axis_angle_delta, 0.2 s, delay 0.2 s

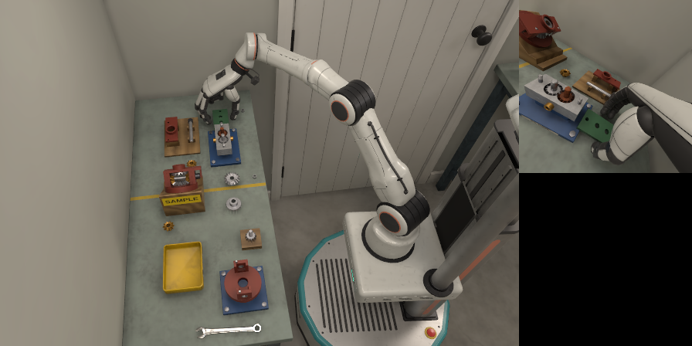R 606 -452 29, 0 14 -99, 100 10 1, 68, tips 21 22 177, 34 110 178, 9 112 178, -15 60 82, -32 59 75. Base. Camera 503 617 1147, -2 -59 -81, -100 4 0

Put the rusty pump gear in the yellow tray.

position: -0.3 2.4 6.2; rotation: -0.71 -0.53 -0.47 2.0; gripper: 6.8; thumb: 0.0 0.0 0.0; index: 0.0 0.0 0.0; middle: 0.0 0.0 0.0; ring: 0.0 -0.2 0.8; little: 0.2 -0.4 0.8
base: 0.0 0.0 0.0
